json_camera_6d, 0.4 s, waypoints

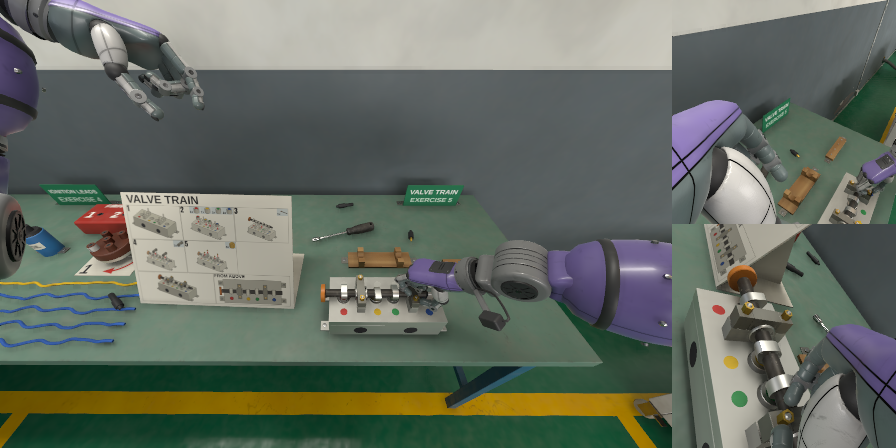R 179 170 507, -3 72 69, -76 -46 45, 9, tips 17 30 107, 18 65 108, 7 44 73, -10 40 65. L -224 -168 314, 49 84 22, -64 52 -57, 25, tips 15 -19 125, 15 -75 125, 6 -43 74, -10 -40 66. Base. Head 0 42. Camera 576, 0 -74 -67
{"right": {"position": [0.179, 0.170, 0.507], "rotation": [-0.648, 0.510, -0.566, -0.761, -0.464, 0.453], "gripper": 0.009, "thumb": [0.017, 0.030, 0.107], "index": [0.018, 0.065, 0.108], "middle": [0.007, 0.044, 0.073], "ring": [-0.010, 0.040, 0.065]}, "left": {"position": [-0.224, -0.168, 0.314], "rotation": [0.596, -0.135, -0.792, -0.639, 0.518, -0.569], "gripper": 0.025, "thumb": [0.015, -0.019, 0.125], "index": [0.015, -0.075, 0.125], "middle": [0.006, -0.043, 0.074], "ring": [-0.010, -0.040, 0.066]}, "base": [0.000, 0.000, 0.000], "head": [-0.001, 0.739]}

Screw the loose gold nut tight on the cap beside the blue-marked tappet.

{"right": {"position": [0.178, 0.169, 0.508], "rotation": [-0.230, 0.654, -0.721, -0.972, -0.185, 0.142], "gripper": 0.009, "thumb": [0.017, 0.030, 0.107], "index": [0.017, 0.065, 0.108], "middle": [0.007, 0.044, 0.073], "ring": [-0.010, 0.040, 0.065]}, "left": {"position": [-0.224, -0.168, 0.314], "rotation": [0.596, -0.135, -0.792, -0.639, 0.518, -0.569], "gripper": 0.025, "thumb": [0.015, -0.019, 0.125], "index": [0.015, -0.075, 0.125], "middle": [0.006, -0.043, 0.075], "ring": [-0.010, -0.040, 0.066]}, "base": [0.000, 0.000, 0.000], "head": [-0.002, 0.738]}
